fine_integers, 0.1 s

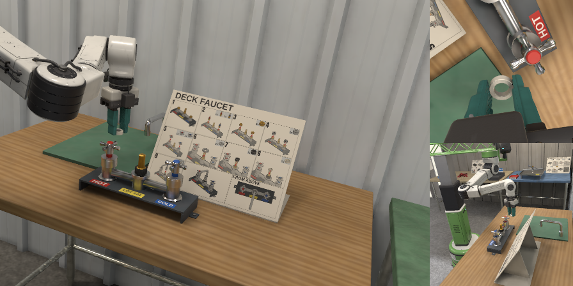R 507 -356 168, 0 0 -100, -79 61 0, 28. Base. Camera -639 -658 606, 94 2 -35, 7 -99 14
50652,-35614,16802,-13892,28161,-12,2838,0,0,0

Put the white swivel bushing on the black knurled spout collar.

46968,-39951,17980,-13905,28194,-17,55,-1,-8,-3
